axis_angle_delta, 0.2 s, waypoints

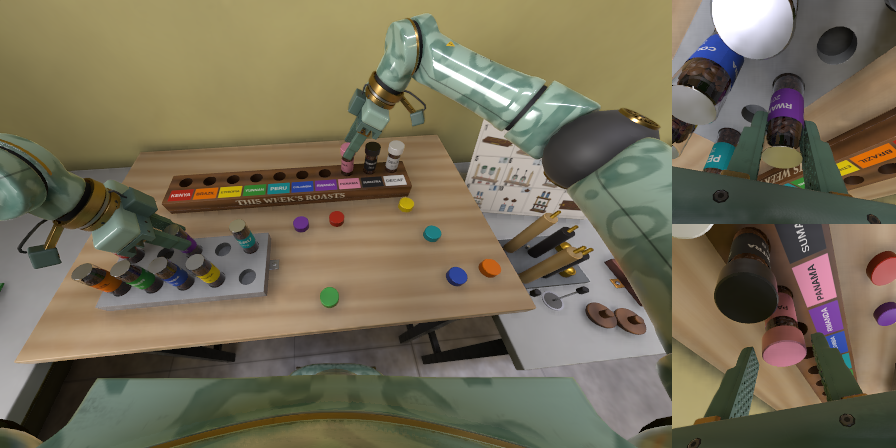R 605 -33 120, 4 42 -91, -100 8 0, 47. L 378 295 88, 20 -28 -94, 82 58 0, 29. Base. Head 0 56. Camera 161 0 451, 56 0 -83, 0 -100 0

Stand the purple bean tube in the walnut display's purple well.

right position: 0.0 0.0 0.0; rotation: 0.99 -0.05 -0.14 0.4; gripper: 5.4
left position: 0.0 0.0 0.1; rotation: -0.02 -0.91 0.41 0.3; gripper: 2.1
base: 0.0 0.0 0.0
head: -1.0 -0.2
